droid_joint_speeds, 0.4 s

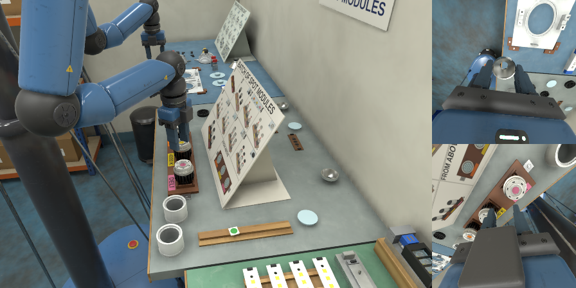R joints -21 -33 124 0 -91 87, 224 -160 123, 0 0 -100, -91 -41 0, 40. L joints 25 7 99 0 -106 -149, 441 384 173, 0 0 -100, 83 -56 0, 48. Torso joints 835. Base. Camera -117 -830 605, 48 68 -56, 80 -59 -4

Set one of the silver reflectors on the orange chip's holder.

[0.13, 0.01, 0.17, -0.04, -0.15, -0.22, 0.32, -0.12, -0.11, 0.13, 0.00, -0.02, 0.12, 0.53, 0.000, 0.000, 0.000, 0.000]
